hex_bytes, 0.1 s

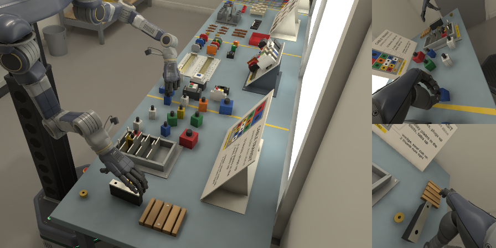R -170 863 734, -4 100 -8, 91 0 -41, 96, tips 15 -36 106, 21 130 107, 4 130 108, -12 131 105, -31 124 85. L -44 890 1326, 0 100 0, -15 0 99, 7, tips 15 -36 125, 24 -59 126, 7 -57 125, -10 -40 66, -22 -39 60. Base. Camera 960, 3 63 77, 100 -5 0

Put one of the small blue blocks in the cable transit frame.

8008008008008008000008008008008008008008008008008008008008008008007FC7F8784800800800FFF80280C7FB800800800800800800800800800800800800800800800
